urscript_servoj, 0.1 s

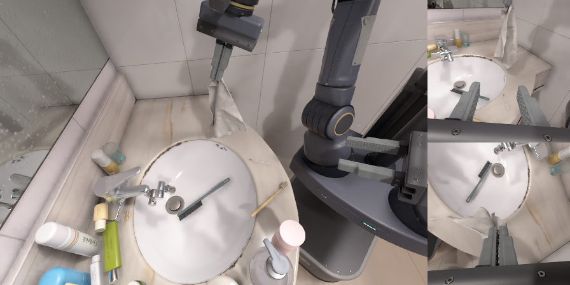R joints 21 -17 11 83 -22 90 -41, 319 -400 1104, 29 -17 -94, 38 -88 28, 2. L joints -29 -2 12 127 76 29 78, 279 -107 1031, 16 -94 -31, -98 -17 0, 50. Torso joints 347. Camera 580 -127 1339, -39 -48 -78, -70 71 -9
servoj([0.3585, -0.2900, 0.1976, 1.4534, -0.3903, 1.5629, -0.7229]) # right
rq_move(251) # right
servoj([-0.5040, -0.0278, 0.2178, 2.2235, 1.3225, 0.5148, 1.3602]) # left
rq_move(140) # left
set_torso([0.347])

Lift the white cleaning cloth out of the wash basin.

servoj([0.3583, -0.2902, 0.1975, 1.4535, -0.3905, 1.5628, -0.7241]) # right
rq_move(255) # right
